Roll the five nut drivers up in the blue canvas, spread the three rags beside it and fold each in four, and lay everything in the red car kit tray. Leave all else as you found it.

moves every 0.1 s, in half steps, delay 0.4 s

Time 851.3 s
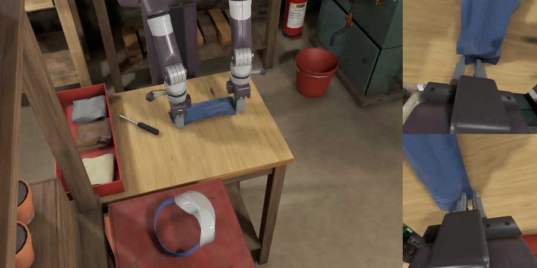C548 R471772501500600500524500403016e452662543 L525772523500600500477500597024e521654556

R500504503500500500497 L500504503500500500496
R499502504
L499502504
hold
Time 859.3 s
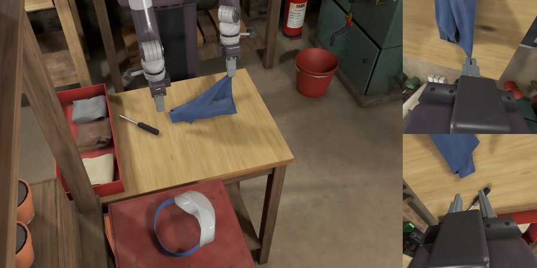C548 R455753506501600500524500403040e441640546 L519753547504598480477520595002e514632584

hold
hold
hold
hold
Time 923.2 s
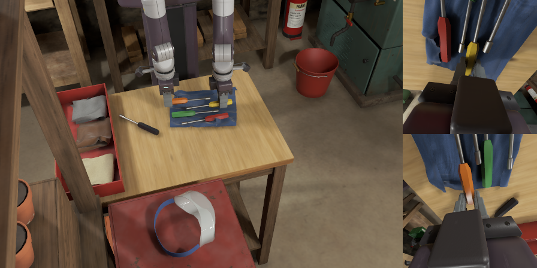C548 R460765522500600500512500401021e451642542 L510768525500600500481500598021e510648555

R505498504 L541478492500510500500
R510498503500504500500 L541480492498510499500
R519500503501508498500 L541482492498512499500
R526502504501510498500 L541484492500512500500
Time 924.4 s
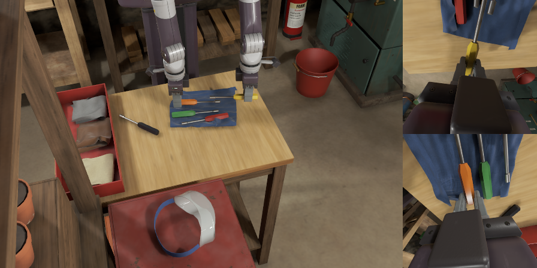C548 R470766523500600501501501400021e458644545 L533756519500600500500500600021e525642558

R507504501
R502502501
hold
hold
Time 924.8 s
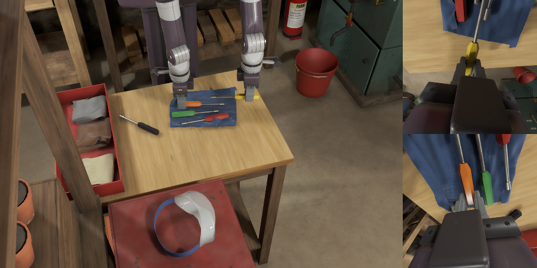C548 R473769523500600501500501400021e460647545 L533756519500600500500500600021e526642558

hold
hold
R499500502
R499502502
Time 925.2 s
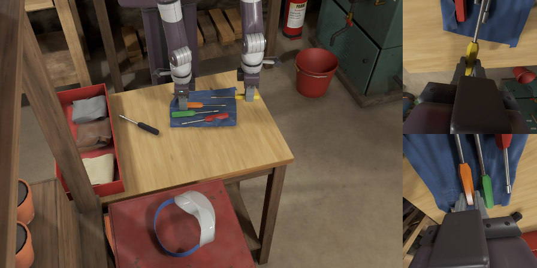C548 R474770522500600501499501400021e461648545 L533756519500600500500500600021e526642558

R499504502
R499504502
R499504502
hold
R500500503
R499498502
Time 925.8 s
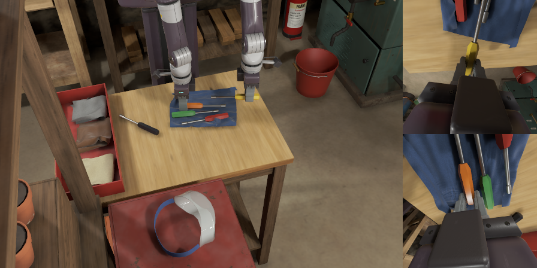C548 R474771522500600501499501400021e461649545 L533756519500600500500500600021e526642558

hold
R499498502
hold
hold
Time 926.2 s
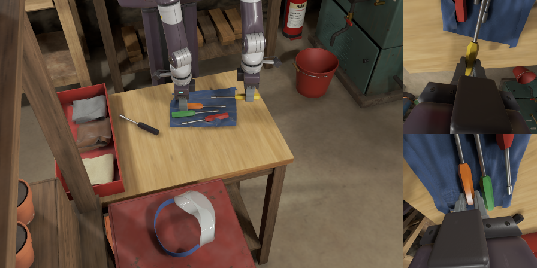C548 R474771522500600501499501400021e461650545 L533756519500600500500500600021e526642558

hold
R499498502500500500504
hold
R499498502500500500510
R499498502500500500507
R499494502
R499484502
R499476502
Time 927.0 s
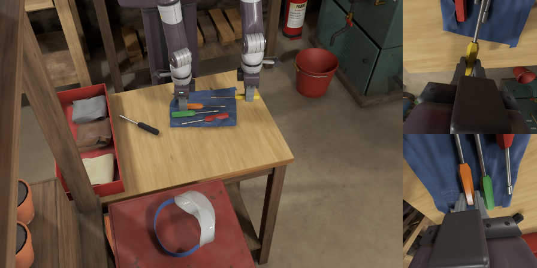C548 R474771522500600501499501400022e461650545 L533756519500600500500500600021e526642558

R500470500
R501472496
R502482486500496500500
R502490476500490500500
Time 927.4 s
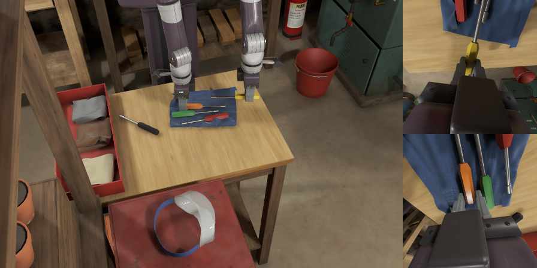C548 R474770522500600501499501400029e460648545 L533756519500600500500500600021e526642558

R504494467498486499500
R506494465498484499503
R505494470498486499500
R502498479498490499500
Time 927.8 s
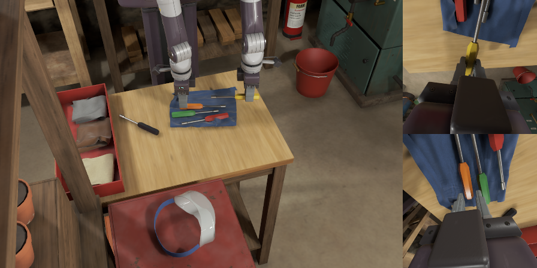C548 R475765521500600501500501400029e460644546 L533756519500600500500500600021e526642558

R499498489
hold
hold
hold
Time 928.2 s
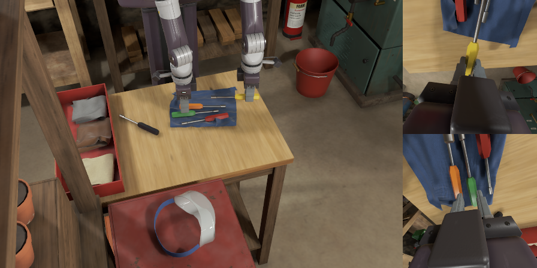C548 R476764514500600501511501401032e458646544 L533756519500600500500500600021e526642558

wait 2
R499500502
R499504502
R497508503500502500497
R495510503
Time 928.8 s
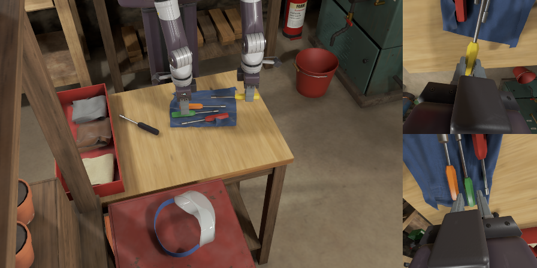C548 R476764512500600500513500401032e458647544 L533756519500600500500500600021e526642558

R496510502500502500500
R497508503500502500500
R497508503
R497510503
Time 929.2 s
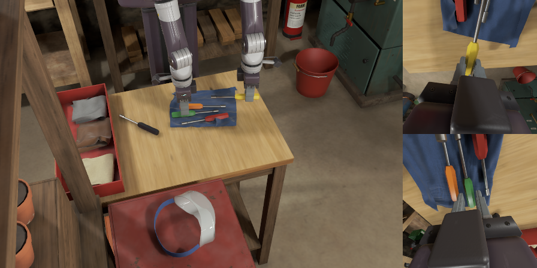C548 R476765512500600500512500401029e458648543 L533756519500600500500500600021e526642558

R499510502
R499510502
R500510500
R499508502
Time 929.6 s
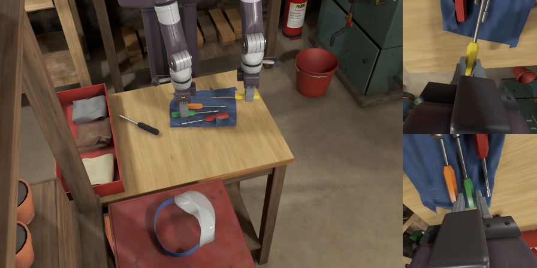C548 R475768512500600500511500401029e458650543 L533756519500600500500500600021e526642558

R499506502
R499504502
R500502503
hold
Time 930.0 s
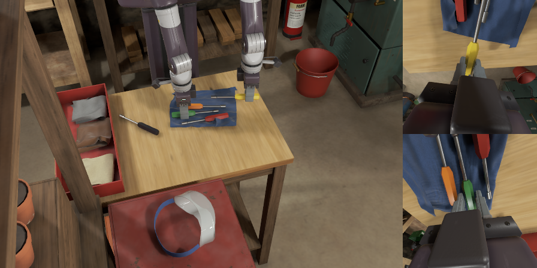C548 R475770512500600500511500401029e458652542 L533756519500600500500500600021e526642558

R499498502
hold
hold
hold
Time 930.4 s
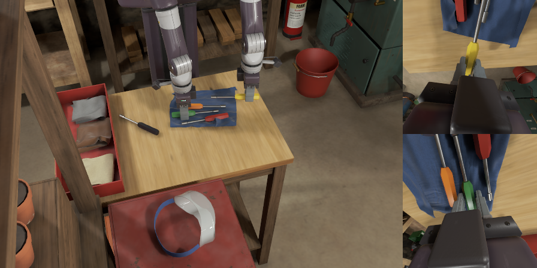C548 R475771512500600500511500401029e458653542 L533756519500600500500500600021e526642558

R499498502500500500471
hold
hold
hold
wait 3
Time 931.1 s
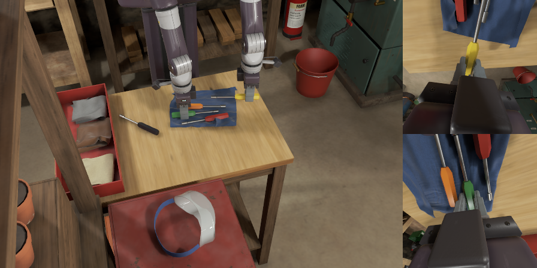C548 R475771512500600500511500401021e458653542 L533756519500600500500500600021e526642558

hold
R499492502
R496484502
R494478500
R492476501
R484472500500502500500
R476472501500504500500 L496498502
R464472499500506500500 L493498502
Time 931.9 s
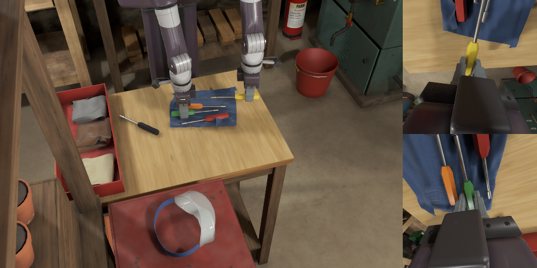C548 R475769512500600500511500401021e458652542 L533756519500600500500500600021e526642558

R456472499500506500500 L490500502
R453476500500506500500 L489500501
R454478498502506501500 L486500501
R457482501502506501500 L477502502
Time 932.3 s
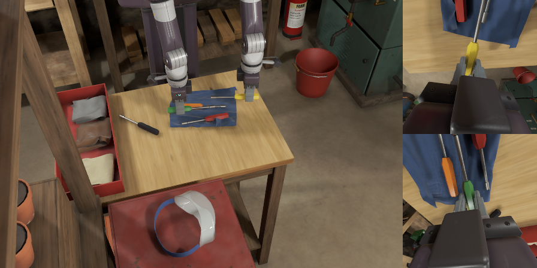C548 R471764512500600500509500400021e456647542 L533756519500600500500500600021e525642558

R461484503499506502500 L470504501
R462486502499506502500 L459508502
R462486502500506500500 L449510501
R469490503 L448512500
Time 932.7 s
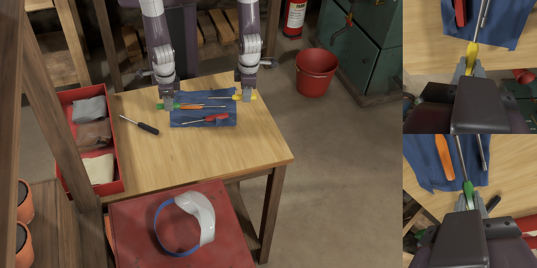C548 R461759511501600501505501400021e449641541 L530757519500600500500500600021e524642557

R480494502500502500500 L450512500
R489496501 L452514501
L453516500
R497498503 L455516501
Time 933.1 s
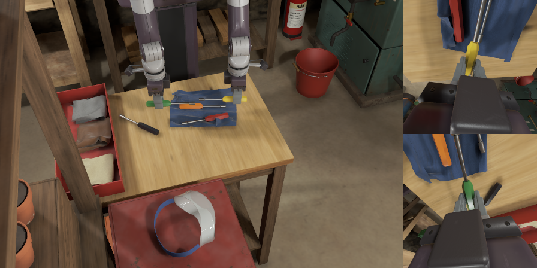C548 R453757511501600500500500400021e444637541 L521759519500600500500500600021e518643556

L459514502
R499498502 L466512503
L476510503
L487504502
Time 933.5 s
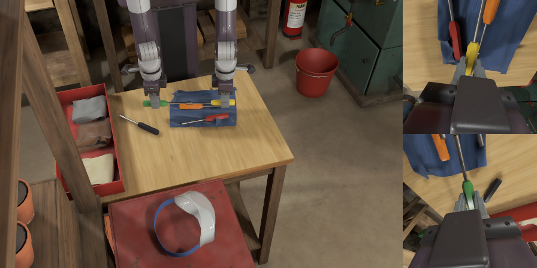C548 R451756511500600500500500400021e442636540 L511763518500600500500500600021e512646555

hold
hold
hold
hold
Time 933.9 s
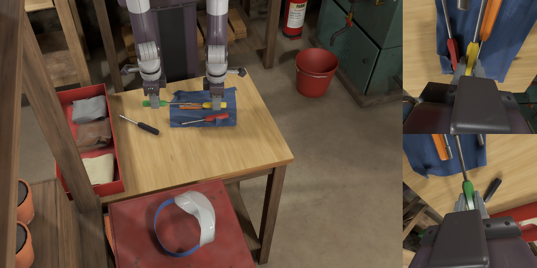C548 R451756511500600500500500400021e442636540 L504766519500600500501500600021e507649555

hold
L499500502
L499504502
L500508503
L502510501
L502510501
L500508503
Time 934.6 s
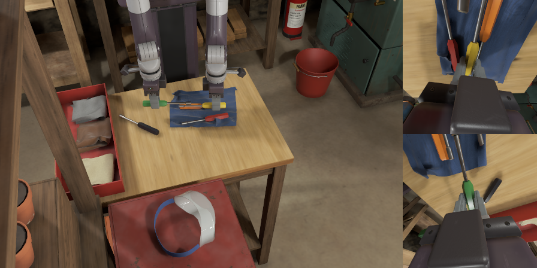C548 R451756511500600500500500400021e442636540 L504766518500600500500500600021e506649555

L500506503
L499504502
hold
hold
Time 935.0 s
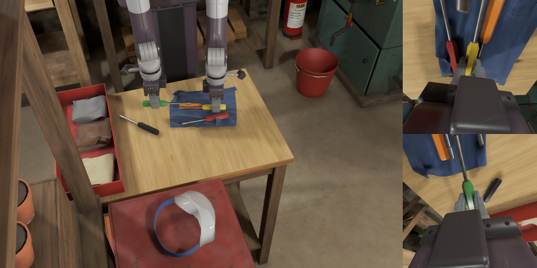C548 R451756511500600500500500400021e442636540 L504768518500600500500500600021e506652554

hold
hold
hold
L500498503500500500510
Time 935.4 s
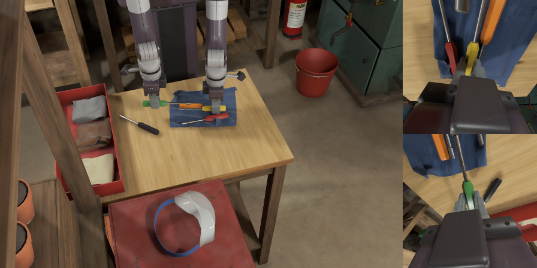C548 R451756511500600500500500400021e442636540 L504770518500600500500500600021e506653554

L500498503500500500506
hold
hold
L502494501
L502488501
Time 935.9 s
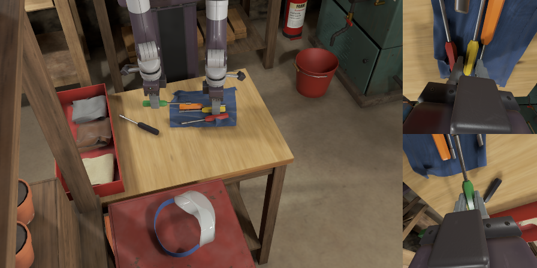C548 R451756511500600500500500400021e442636540 L504770518500600500500500600030e506653554

L500480500
L500476500
L500478494500496500500
L499484486500490500500
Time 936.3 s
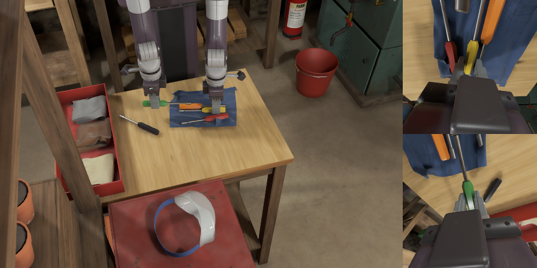C548 R451756511500600500500500400021e442636540 L504769518500600500500500600027e506652554

L495488475500484500500
L492492467500478500500
L490494465500474500500
L492494469500476500500
